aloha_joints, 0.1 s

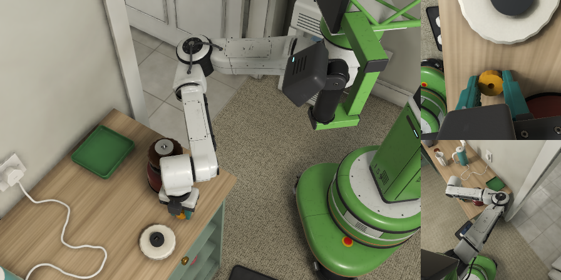R joints 26 81 -101 117 77 -85 26, 763 201 22, 0 -1 -100, 91 -41 0, 33. Torso joints 429. Base. Camera 748 694 1080, -8 -56 -82, -99 14 0
[0.457, 1.416, -1.761, 2.038, 1.348, -1.479, 0.453, 0.35, 0.429, 0.000, 0.000, 0.000]

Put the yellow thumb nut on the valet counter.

[0.461, 1.400, -1.768, 2.034, 1.329, -1.472, 0.489, 0.01, 0.430, 0.000, 0.000, 0.000]
